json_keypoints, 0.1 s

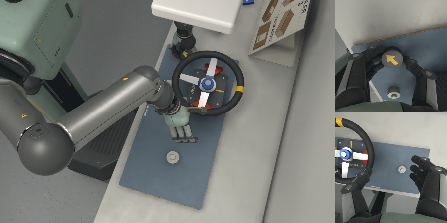R 560 -91 267, 33 10 -94, 24 -97 -1, 89, tips 0 -54 145, 23 53 147, 0 52 147, -23 53 147. L 427 279 35, 2 -1 -100, 97 -24 2, 49, tips 0 36 145, 23 -22 146, 0 -30 147, -23 -23 146. Base. Camera 657 -436 1283, -16 33 -93, 94 32 -5
{"right": {"points": [520.0, -102.9, 379.7, 547.0, -38.6, 267.9, 573.0, -144.3, 266.4], "thumb": [0.0, -54.3, 145.0], "index": [23.0, 52.7, 146.6], "middle": [0.0, 52.3, 146.8], "ring": [-23.0, 52.6, 146.6]}, "left": {"points": [424.8, 280.6, 155.3, 459.9, 271.2, 35.9, 393.3, 287.5, 34.8], "thumb": [0.0, 36.1, 145.2], "index": [23.0, -22.1, 145.8], "middle": [0.0, -30.2, 147.4], "ring": [-23.0, -23.3, 146.3]}, "base": [0.0, 0.0, 0.000]}

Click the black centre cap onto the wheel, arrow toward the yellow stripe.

{"right": {"points": [519.9, -102.9, 379.7, 546.8, -38.3, 268.0, 572.9, -144.4, 266.4], "thumb": [0.0, -54.1, 144.9], "index": [23.0, 52.3, 146.4], "middle": [0.0, 52.4, 146.8], "ring": [-23.0, 52.7, 146.5]}, "left": {"points": [424.7, 280.7, 155.3, 452.1, 273.2, 35.8, 401.0, 285.7, 34.8], "thumb": [0.0, 10.8, 137.5], "index": [23.0, -12.1, 143.0], "middle": [0.0, -11.6, 142.4], "ring": [-23.0, -10.9, 142.5]}, "base": [0.0, 0.1, 0.000]}
